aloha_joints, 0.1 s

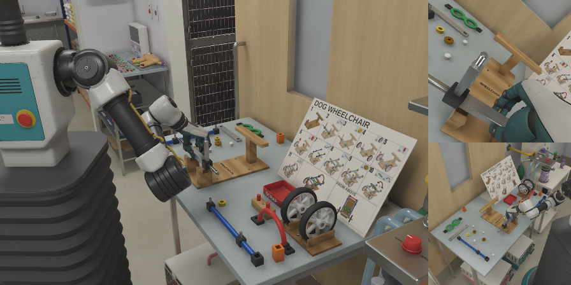R joints -24 33 134 -7 -96 77, 285 -394 103, 3 -1 -100, 50 -87 2, 14, tips 14 31 124, 24 60 126, 6 60 125, -10 43 56, -22 42 51. Torso joints 436. Base. Camera -986 -572 734, 90 8 -42, 7 -100 -5
[-0.423, 0.573, 2.344, -0.130, -1.676, 1.339, 0.15, 0.014, 0.031, 0.124, 0.024, 0.060, 0.126, 0.006, 0.060, 0.125, -0.010, 0.043, 0.056, -0.022, 0.042, 0.051, 0.436, 0.000, 0.000, 0.000]

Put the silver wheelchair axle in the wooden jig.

[-0.409, 0.524, 2.336, -0.185, -1.675, 1.314, 0.00, 0.018, 0.059, 0.113, 0.021, 0.044, 0.119, 0.005, 0.047, 0.118, -0.010, 0.043, 0.056, -0.021, 0.042, 0.051, 0.436, 0.000, 0.000, 0.000]
